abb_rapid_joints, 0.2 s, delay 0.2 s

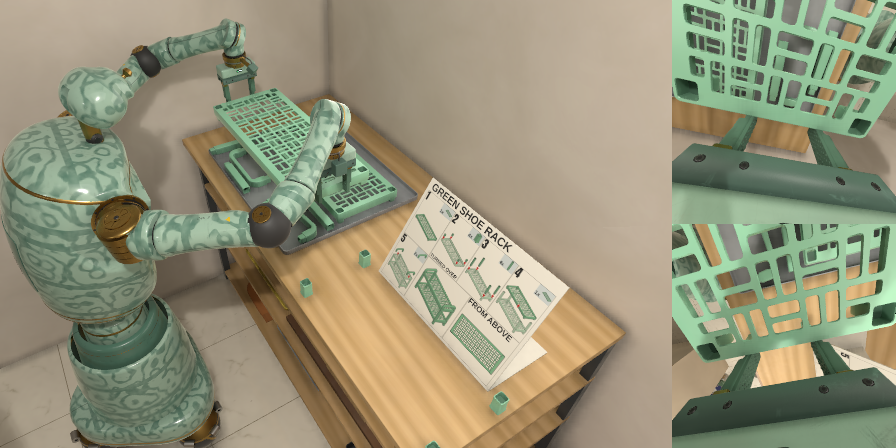R joints 116 43 -79 78 149 -142 2, 591 -297 1019, 0 -2 -100, 100 0 0, 70. L joints 119 39 -83 79 149 -137 4, 591 255 1022, 1 2 -100, -100 -1 -1, 70. Torso joints 199. Base. Camera 79 -1141 1825, 39 62 -68, 85 -53 -1
T_ROB_R: MoveAbsJ [115.9,42.6,-78.9,77.9,149.0,-142.5,2.2], vmax, fine, tool0;
T_ROB_R: g_MoveTo 70.3;
T_ROB_L: MoveAbsJ [118.7,38.7,-83.1,79.0,148.7,-137.2,4.1], vmax, fine, tool0;
T_ROB_L: g_MoveTo 70.3;
Set_torso [199.3];
Set_base [0.0,0.0,0.0];

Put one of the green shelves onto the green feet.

T_ROB_R: MoveAbsJ [115.9,41.7,-78.8,78.3,149.7,-141.3,3.0], vmax, fine, tool0;
T_ROB_L: MoveAbsJ [118.6,37.9,-82.7,79.4,149.0,-135.7,5.1], vmax, fine, tool0;
T_ROB_L: g_MoveTo 70.2;
Set_base [0.0,-17.2,0.0];
